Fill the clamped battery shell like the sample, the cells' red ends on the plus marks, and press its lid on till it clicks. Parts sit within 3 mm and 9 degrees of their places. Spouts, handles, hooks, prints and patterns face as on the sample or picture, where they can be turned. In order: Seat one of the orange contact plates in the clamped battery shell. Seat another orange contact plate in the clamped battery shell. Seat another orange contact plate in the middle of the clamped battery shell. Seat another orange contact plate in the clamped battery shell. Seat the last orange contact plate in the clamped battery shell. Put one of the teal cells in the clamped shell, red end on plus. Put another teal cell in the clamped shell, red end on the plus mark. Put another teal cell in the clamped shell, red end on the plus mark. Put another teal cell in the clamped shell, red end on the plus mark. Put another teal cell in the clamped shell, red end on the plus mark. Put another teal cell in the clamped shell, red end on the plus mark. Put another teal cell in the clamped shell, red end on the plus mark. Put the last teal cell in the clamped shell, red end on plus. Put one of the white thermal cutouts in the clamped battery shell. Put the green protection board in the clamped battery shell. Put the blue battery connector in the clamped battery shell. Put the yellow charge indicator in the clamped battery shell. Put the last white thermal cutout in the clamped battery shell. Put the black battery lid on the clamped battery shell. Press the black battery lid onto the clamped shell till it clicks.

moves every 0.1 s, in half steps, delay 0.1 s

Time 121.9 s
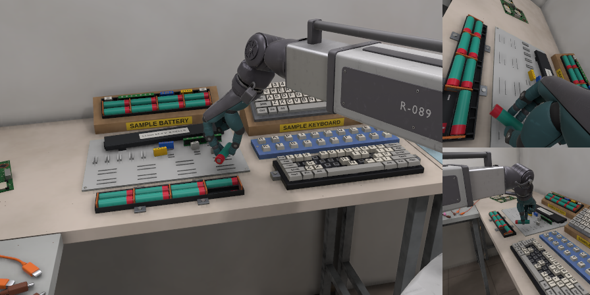C526 R497611474513599502403512521013t515534621i524563622m506563622r492528565l483531557e532557450

R496500459513406492500
R499500458518404495500
R499502458523404498500
R500502460525404502500
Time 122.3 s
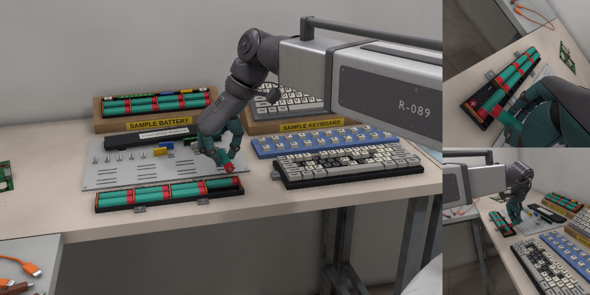C526 R497611466508597524412518455013t515534621i524563622m506563622r492528565l483531557e529556449

R503502459521404504500
R502502461515404503500
R500502464508408498500
R499500468503416488500
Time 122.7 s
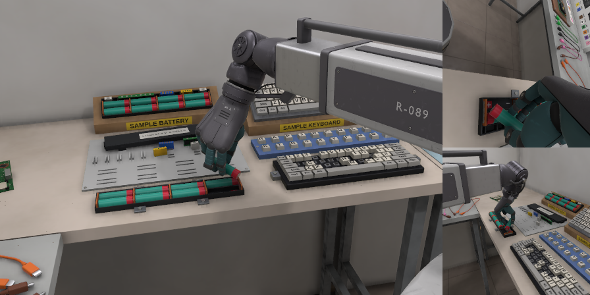C526 R496611457484593534460526412013t515534621i524563622m506563622r492528565l483531557e526556446

R497502472500430474500
R493508474501442462500
R496512481502458465500
R497514486502470475500
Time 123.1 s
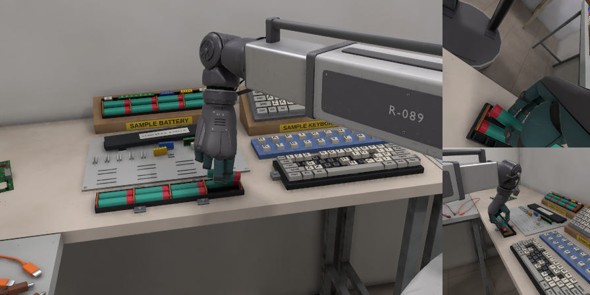C526 R495612451490595530508531405013t515534621i524563622m506563622r492528565l483531557e511556444

R500514493502482487500
R499510497
R502504501501498498500
hold
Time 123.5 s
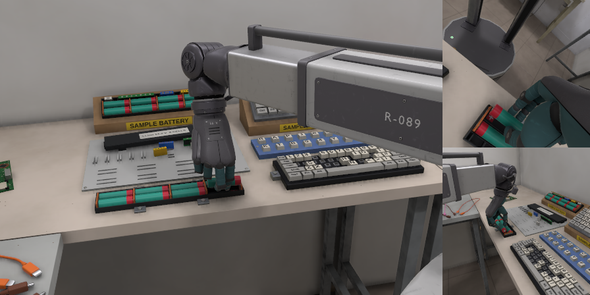C526 R495614450494595530517531407013t515534621i524563622m506563622r492528565l483531557e507558442

hold
hold
R499502502499500497500
R498504503
R499508504499500497500
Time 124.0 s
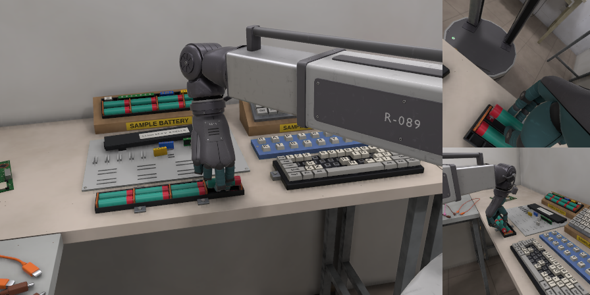C526 R495615450495595530518531407013t515534621i524563622m506563622r492528565l483531557e506558443

R501510503
R502508501
R502506501
R502504501
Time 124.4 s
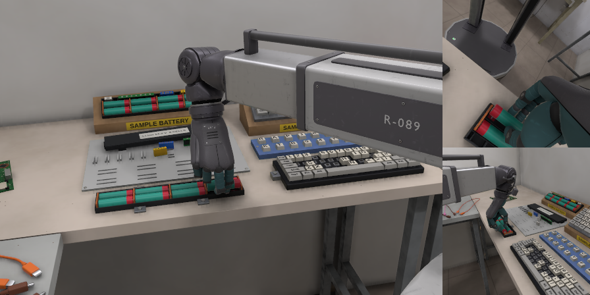C526 R495617450495595530518531407013t515534621i524563622m506563622r492528565l483531557e506560443

hold
hold
R501500503t501510496i499494499m500495498
Rt500504499i500498500m500498500r500500499l501500500
Rt500499500i500501500m500501500r500500501l501500500
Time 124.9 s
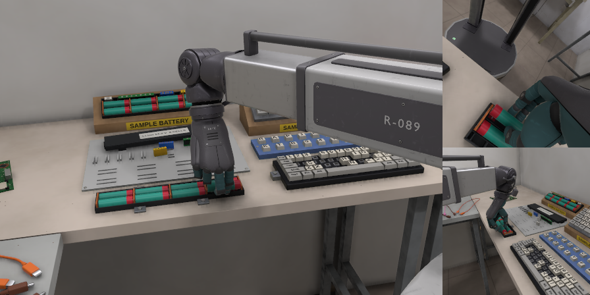C526 R495617451495595530518531407015t515534621i524564623m507564622r492528565l484531557e506560443

Rr499500500l500500501
Rt500499500i500501500r500500499l500500501
Ri500501500m500501500r500500499
Rt500495500i500504500m500504500r500501504l499501504
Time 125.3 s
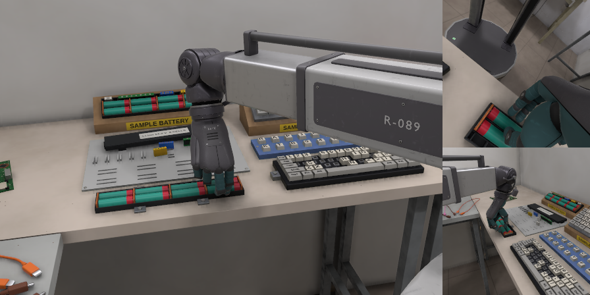C526 R495617451495595530518531407016t515533621i524565623m506564622r492528566l483531557e506560443

Rt500494501m500504501r499501506l499500505
Rl499501510
Rr499502508
R502498501m500501500r500501503l500501504
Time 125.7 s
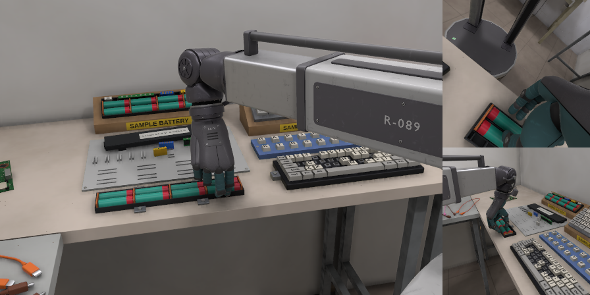C526 R495617451495595530518531407026t515527622i524568622m506568623r491530575l482532566e506560443

R502482501r500501503l500501502
R502464501r500501502l500501502
R501458503i500500501
R501462503r500501502l500500504
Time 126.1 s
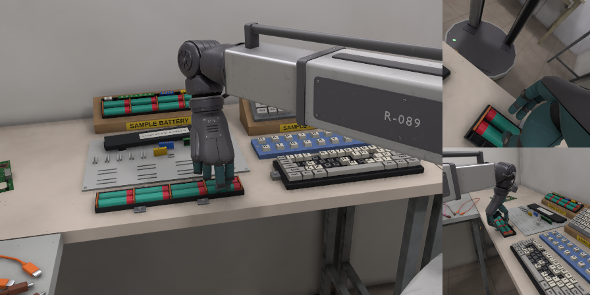C526 R495611450495595530518531407026t515527622i524568623m506569623r491531577l482532568e506555443

R501478503
Rl500500501
Rl501500501
R502500501
Ri500501500
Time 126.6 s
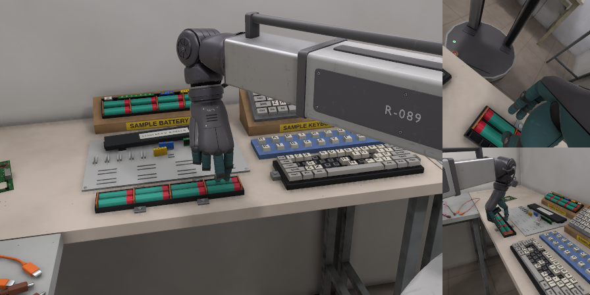C526 R495608451495595530518531407026t515527622i524568623m506569623r491532579l482532571e506553443

Rt500496501i500506500m499497499
Rt499485502i497517500m499489495
Rt499473502i495527498m499474479
Rt500469499i496528495m500473473
Rt500476498i494519495m501483475
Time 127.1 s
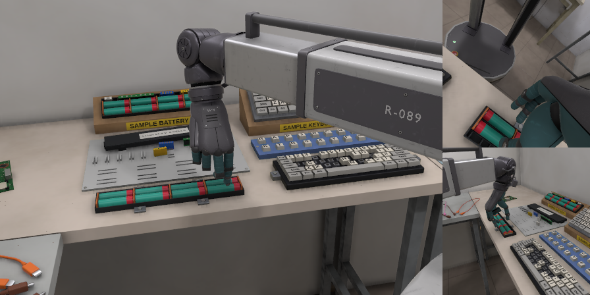C526 R495608451495595530518531407046t514508625i520589623m505550611r491532579l482532571e506552443

Rm501492485
Rt500495499m501496493
Rm500497494
Rt501501500i500498501m500499496
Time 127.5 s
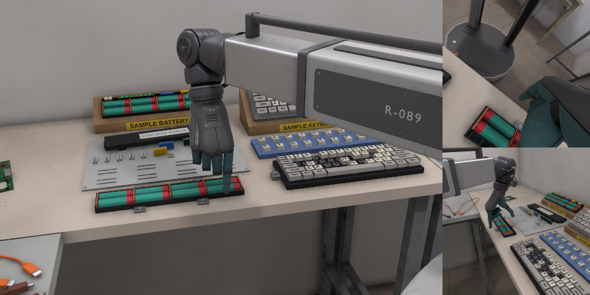C526 R495608450495595530518531407065t515490622i516603619m506536590r491532579l482532571e506552443

R499500504t501505500i500495502
R497498508499504502500t500509500i500492502
R495498518496512502500t500511499i500491502
R495500530494518506500t500510499i500490502
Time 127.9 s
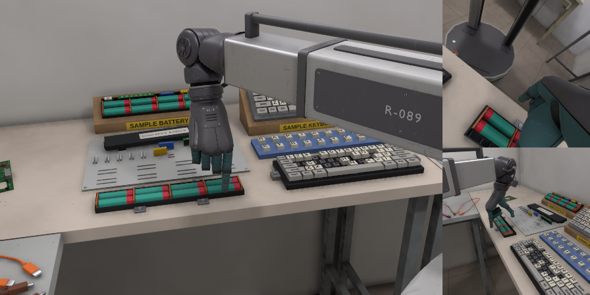C526 R494608452496595530514530406052t515499622i516595621m506536587r491532579l482532571e506552445

R490500544492526512500t500510500i500494502
R489500553492532516500t500510500i500495501
R486500558491536521500t500510500i500494501
R485500559492536526500i499492501
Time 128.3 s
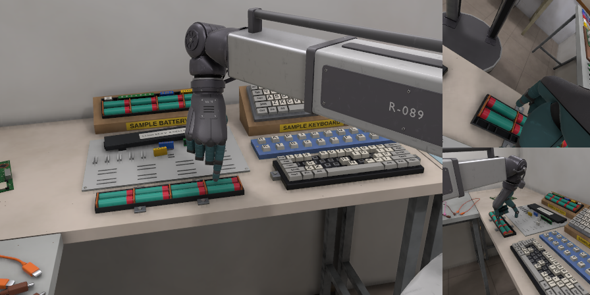C526 R492608461493596525494525403038t515509622i516588622m506536587r491532579l482532571e510553458

R487500559498536532500t500505500i499490500
R489500560500536536500t500504500i500489500
R488500557501538534500t500504500i500490500
R486500558503540528500t500505500i500495500
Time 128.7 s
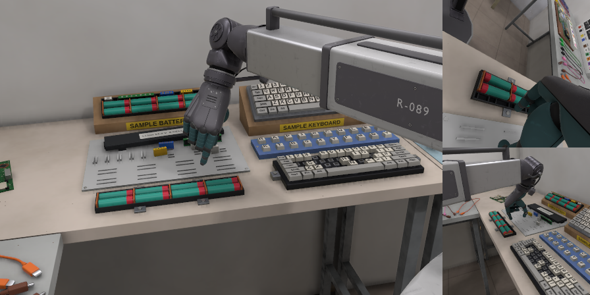C526 R488608475476593527459516410024t515517622i515575623m506536587r491532579l482532571e521556467

R483500558497542515500t500506500i500496500
R482500560489544502500t500507500i500497500
R479500561482544495500t500497500i500497500
R479500561479544491500t501504499i501489499m500499497r500499497l500500498
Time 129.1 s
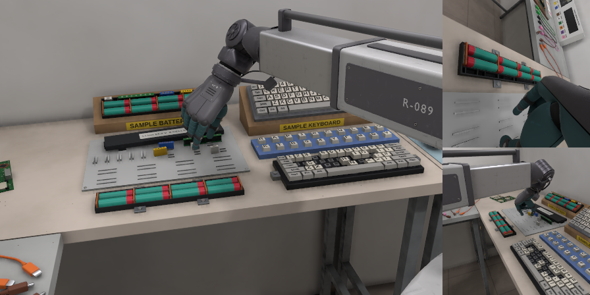C526 R484608487482594527432508427016t515522622i515570623m506536587r491532579l482532571e522557475

R482504560478544493500t500501500i500499500m500500499r500500499l500501500
R484510557481540497500i500499500
R488516547484534499500t499502500i499505500m500500502
R491518535487526498500m500500501
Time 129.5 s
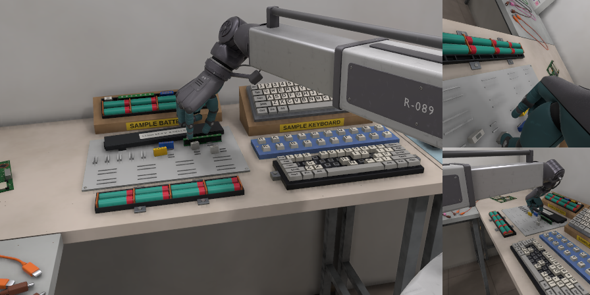C526 R480610498492598516414502449013t515524622i515567623m506536586r491532578l482533570e519559486

R494516520493514500500t500502500
R498512511497506501500
hold
hold
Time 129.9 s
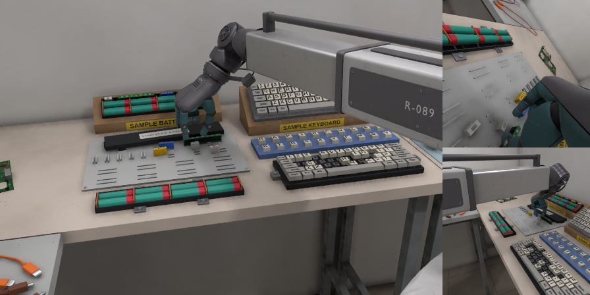C526 R479613501494599513411500455012t515525622i515569623m506536587r491532578l482533570e518562489

R500500500502500501500
hold
hold
hold
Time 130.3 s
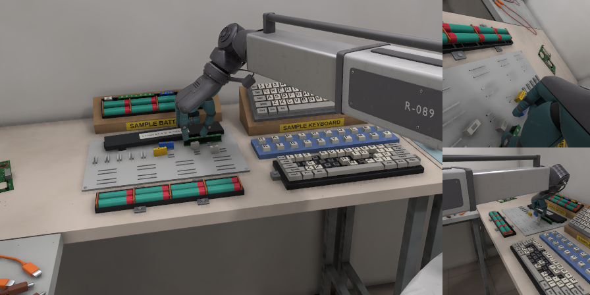C526 R479613501493599514411500455012t515526622i515569623m506536587r491532578l482533570e518562489

hold
R502506501
R502512501
R500516500
R500518500
R500516500
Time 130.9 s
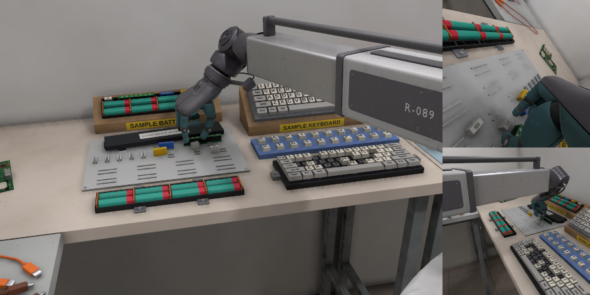C526 R479616501493599513411500455012t515526622i515569623m506536587r491532578l482533570e518565489

R502510501
hold
hold
Rt500501500i500502500
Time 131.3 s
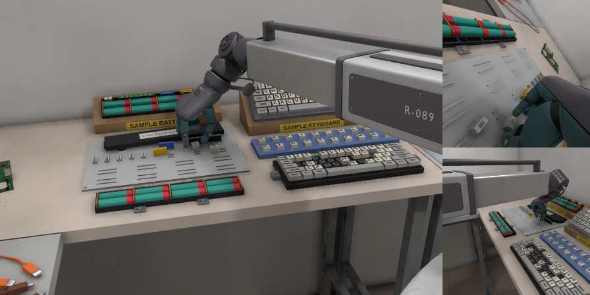C526 R479617501493599514411500455012t515526622i515570623m506536587r491532578l482533570e518566489

Rt500505500i500498500
Rt500508500i501495500
Rt500509500i501491499
Rt500504500i501491499
Rt500503500i500499500
